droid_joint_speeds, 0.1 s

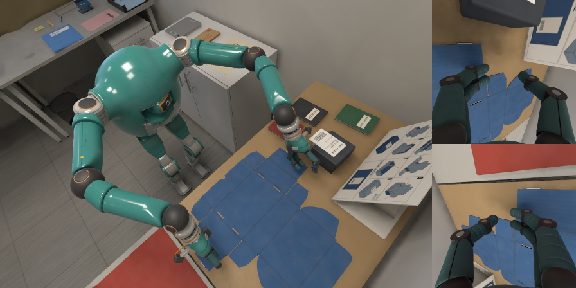R joints 113 55 -82 62 -99 62 37, 765 -235 868, 48 1 -88, -88 1 -48, 20, tips 0 -19 145, 12 18 147, -12 18 147. L joints 110 55 -76 65 -107 60 40, 776 225 878, 56 -1 -83, 83 0 56, 49, tips 0 34 145, 12 -33 146, -12 -33 146. Torso joints 370. Base. Camera 909 -209 1678, -48 28 -83, 67 73 -14

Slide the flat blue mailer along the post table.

[-0.17, -0.50, 0.10, -1.03, 0.17, -0.25, -0.62, 0.85, 0.000, 0.000, 0.000, 0.000, 0.000, 0.000, 0.000, 0.000, 0.000, -0.14, -0.39, 0.07, -0.84, 0.09, -0.39, -0.47, 0.61, 0.000, 0.000, 0.000, 0.000, 0.000, 0.000, 0.000, 0.000, 0.000, 0.000, 0.000, 0.000, 0.00]
